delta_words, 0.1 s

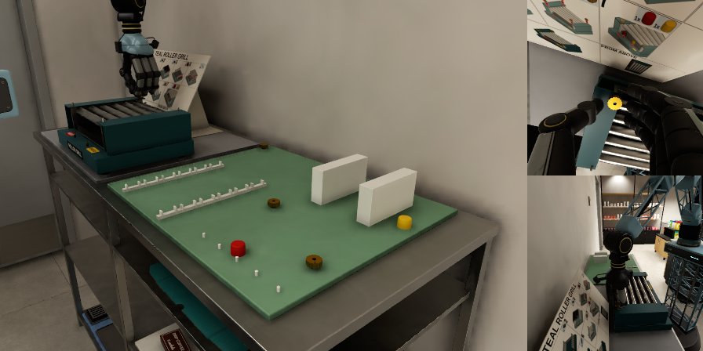R -421 210 1385, 0 100 0, 80 -1 -60, 38, tips 0 -32 176, 30 28 178, 0 29 178, -30 28 178. Base. Camera 384, 0 36 93, 100 0 0

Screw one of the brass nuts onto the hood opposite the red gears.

R right 1 up 1 ccw 26 close 1t500501500i500501500m500501500r500501500 B500500500
